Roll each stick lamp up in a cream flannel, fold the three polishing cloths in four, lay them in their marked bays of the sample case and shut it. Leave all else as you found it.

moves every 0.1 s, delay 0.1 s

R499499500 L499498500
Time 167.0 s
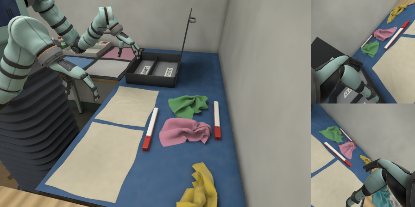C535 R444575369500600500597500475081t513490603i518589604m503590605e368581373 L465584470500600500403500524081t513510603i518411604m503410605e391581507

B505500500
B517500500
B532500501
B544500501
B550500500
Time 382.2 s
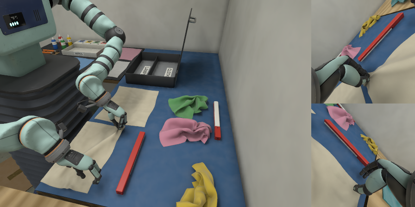C535 R450625332503600499597497477030t512518605i518560605m503561605e363561303 L464625387502600499402503521000t512467604i518461605m506462605e454559463

R488503504t500499500
R491505503500501500500
R495506502
R497504502
hold
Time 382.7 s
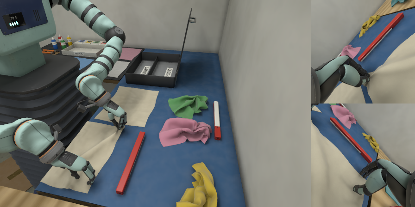C535 R445628333503600499597497477032t512517605i518561605m503562605e359563304 L464625387503600499402503521000t512467604i518461605m506462605e454559463

hold
R500498501
hold
R500499501
R499500501
R499500501
R500501501
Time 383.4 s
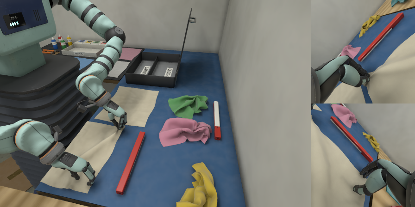C535 R445629333503600499597497477032t512517605i518561605m503562605e359563304 L464625387503600499402503521000t512467604i518461605m506462605e454559463

R500501501
R499501501
Rt501500500
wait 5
Rt502500500
hold
hold
Rt501502500i500499500m500498500
Rt501505499i500496499
Rt501510498i500493498m500497499
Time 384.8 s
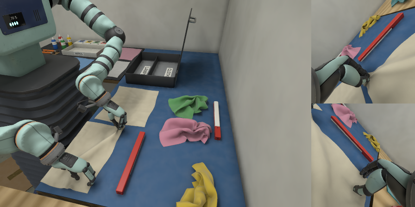C535 R445629333502600499597497477032t512517604i518561605m503561605e359563304 L464625387503600499402503521000t512467604i518461605m506462605e454559463

Rt502514497i500491498m500496499
Rt502515497i500492498m500495498
Rt502516496i500492498m500494498
Rt500508498i500495499m500495499
Rt499488503i500508502m500502501
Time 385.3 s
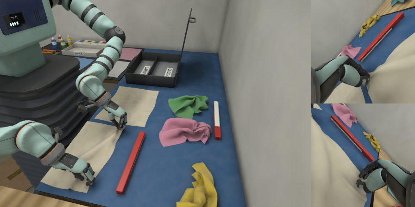C535 R445630333503600499597497477006t514534601i518549603m503556603e359563305 L464625387502600499402503521000t512467604i518461605m506462605e454559463

R499499501t498487504i500508503m500502502
R499500501
R499501501t499495502i500502501
Rt500499501
Rt500503500i500498500m500499500
Rt500507498i500496499m500498499
Rt500507498i500495499m500497499
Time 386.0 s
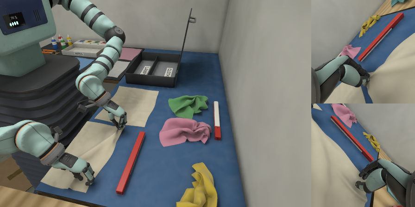C535 R445630333503600499597497477014t513529603i517554605m503556605e359563305 L464625387503600499402503521000t512467604i518461605m506462605e454559463

R499501501t501511497i500493498m501496499
R499500501t501509497i500492498m501496499
Rt501511496i500490497m500495499
Rt499490504i500503502m500502502
Ri500505502
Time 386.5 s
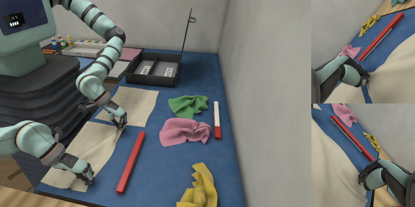C535 R445630333503600499597497477000t514539600i518548603m504552603e359563305 L464625387502600499402503521000t512467604i518461605m506462605e454559463

R499500501t500495502i500500501m500501501
Rt499494502i500502501m500500501
Rt500498501m500501501
Rt500503500i500499500m500499500
Rt500506498i500497499m500499500
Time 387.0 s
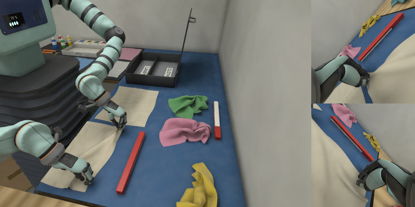C535 R445629333503600499597497477005t513533603i518549605m504551605e359563305 L464625387502600499402503521000t512467604i518461605m506462605e454559463

R499500501t501511496i500494498m500497499
Rt501513495i500492497m500496499
Rt502514494i499491496m500494498
hold
Rt500491503i500503501m500501501
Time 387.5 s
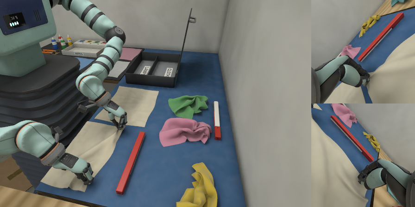C535 R445630333503600499597497477000t512541601i517546604m504548604e359563305 L464625387502600499402503521000t512467604i518461605m506462605e454559463

R499500501t501493503
R499500500t502501500i500497500m500500501
Rt502512495i500493497m500497499
Rt502513495i499492497
Rt502512494i499491496m500496498
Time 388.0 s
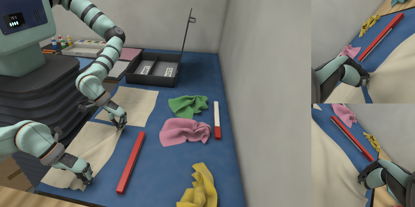C535 R445630333503600499597497477000t513540602i518546604m504547604e359563305 L464625387503600499402503521000t512467604i518461605m506462605e454559463

Rt503512494i499490496
Rt501493503i501503502m500502502
R499498501t501496503i501499501m500499502
Rt501497503m500498502
Rt501501501i500496500m500496500
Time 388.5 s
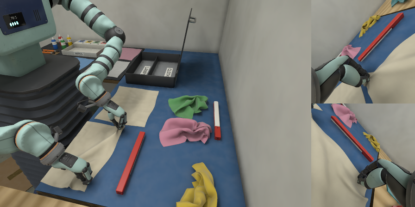C535 R445629333503600499597497477000t512537604i518546605m503546605e359563305 L464625387503600499402503521000t512467604i518461605m506462605e454559463

R500500501t501503500i500496500m500495500
Rt501504500i500495500m500494500
Ri500494499m500495500
Ri500494498m500499499
Rt501510497i499492497m500495498
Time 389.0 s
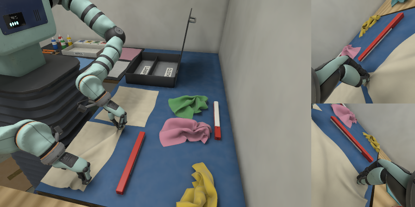C535 R446629333503600499597497477000t512537605i519544606m503542606e359563305 L464625387503600499402503521000t512467604i518461605m506462605e454559463

R498500501t502519493i498488495m501492497
Rt504526489i497484493m501490496
Rt504524489
R499500501t504523489i496483492m501491495
hold
hold
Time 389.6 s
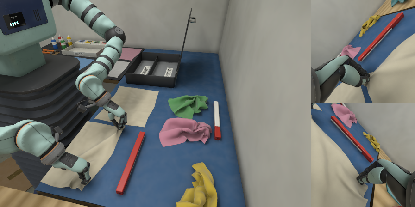C535 R445629333503600499597497477000t511541604i518540605m503539605e359563305 L464625387502600499402503521000t512467604i518461605m506462605e454559463

hold
Rm502492496
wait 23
Rt504520491i497486493
R499501501t503511495i498492496m501497497
Rt502497500i499502500m501505500
Rt502489501i500508501m501509501
R499501500i500509501m501509501
Ri500509500m501509501
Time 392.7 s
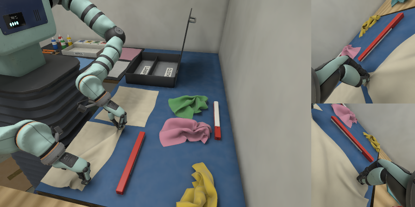C535 R445629333503600499597497477000t511542603i518542605m503542604e359563305 L464625387503600499402503521000t512467604i518461605m506462605e454559463

Ri500509501m501509501
Rt502493501i499508501
Rt501490501i499508501m501507501
R499501501t501488501i499508501m500506501
Rt501486502i500510501m500508501
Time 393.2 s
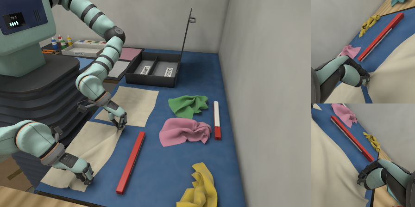C535 R445630333503600499597497477001t512535603i517548604m504550604e359563305 L464625387502600499402503521000t512467604i518461605m506462605e454559463

Rt501486502i500510502m500508502
Rt501484502i500511501m500509502
Rt501484502
Rt501483501i500510500m499509501
Ri501503500
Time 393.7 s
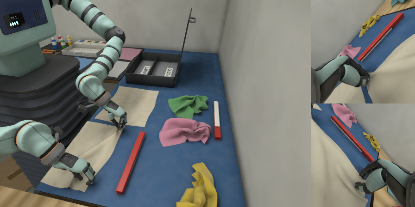C535 R445629333503600499597497477020t513525603i517559605m504557605e359563305 L464625387503600499402503521000t512467604i518461605m506462605e454559463

Rt500482501i501499500m499509501
Ri501496500m500501500
Rt500495501i500499500
Rt500510499i500495499m500494499
Rt501519496i499491498m500492498
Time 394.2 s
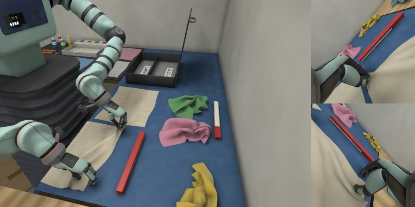C535 R446629333503600499597497477031t513519603i518561605m503564606e359563305 L464625387502600499402503521000t512467604i518461605m506462605e454559463

Rt501520495i499489498m500492498
Rm500494498
Rt500505500i500498500m500497500
Rt499492503i500504501m500500501
R498500501t499486505i501508502m500502502
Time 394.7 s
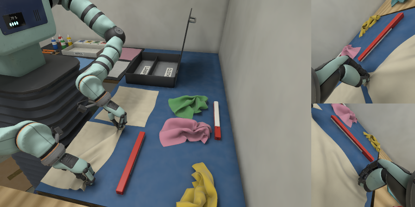C535 R445630333503600499597497477002t514538599i517551603m503554603e359564305 L464625387502600499402502521000t512467604i518461605m506462605e454559463

R498501501t499489503i501507502
Rt499492503
Rt499493502i500503501m500501501
Rt499491502i500504501m500503501
Rt499487502i500506501m500505501
Rt499486502m500507501
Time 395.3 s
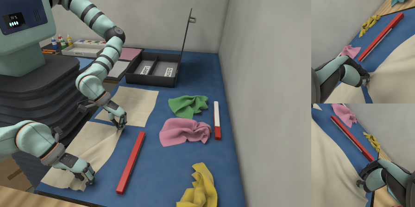C535 R445630333503600499597497477011t513531602i518555604m503555604e359564305 L464625387503600499402503521000t512467604i518461605m506462605e454559463

R499501501t499485502i500507501m500507501
Rt500484502i500507501m500506501
Rt500484502i500506501m500505501
Rt500483502i500505500
R498501501500500500500t500483502i500504500m500503500
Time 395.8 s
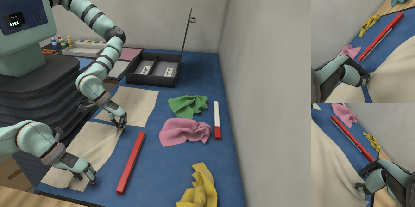C535 R446630333503600499597497477025t513524603i518561605m504561605e359564305 L464625387503600499402503521000t512467604i518461605m506462605e454559463

R497501501500500499500t500483502i500502500
R497501501499500497500t500483502i500498500m500500499
R497501501499500497500t500484501m500498500
R496502501499500498500
R496502501t500485500
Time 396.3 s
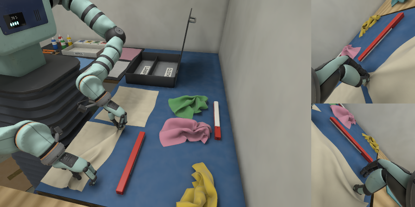C535 R446629333506600499597494477033t513518604i518563605m503563605e358564305 L464625387502600499402503521000t512467604i518461605m506462605e454559463

Ri500499500m500499500
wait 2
Rt499487501
Rt499488501
R497501501
hold
R497502501t499489500
Rt499490500
hold
Rt499491500
hold
R499502501t499491500
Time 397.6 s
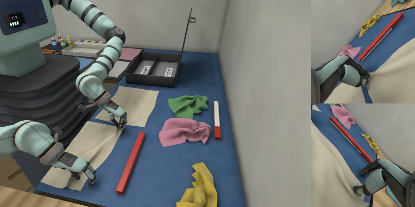C535 R446629333507600498597493477034t513515605i518562605m504562605e357564306 L464625387502600499402503521000t512467604i518461605m506462605e454559463

R501501500t499492500
R503501499
R505501499500500499500t499495500
R505501499t499498500
R506501499t499501500
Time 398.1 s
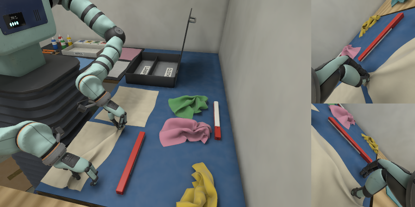C535 R448629333507600499597493476041t512508605i518562605m504562605e359564306 L464625388503600499402503521000t512467604i518461605m506462605e454559463

R506500498t499505501
R506500498t500510501
R507500498t500513500
R508500498t500517500
R506500499t500518499
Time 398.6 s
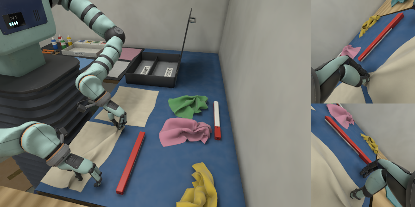C535 R451629332507600499597493476043t512506605i518562605m504562605e362564306 L464625387503600499402503521000t512467604i518461605m506462605e454559463

R503500500t501517498
Rt501516498
hold
Rt501507498
R499498501500500500500t501504499
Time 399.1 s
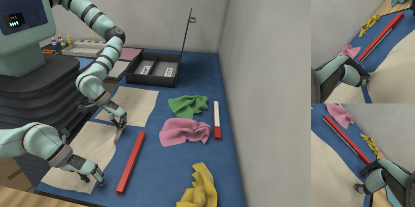C535 R452629331507600498597493477026t512523604i518562605m504562605e363565306 L464625387502600499402503521000t512467604i518461605m506462605e454559463

R498496502t501501500
R497495502t500494501
R495495502500499501500t500492501
R494495503
R492496503500500501500
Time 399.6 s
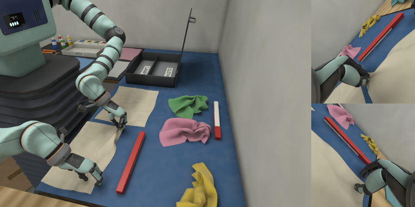C535 R451628332506600499597494477029t513520604i518562605m504562605e362564305 L464625387503600499402503521000t512467604i518461605m506462605e454559463

R491498503500500501500
R491499503
R491500503
hold
hold
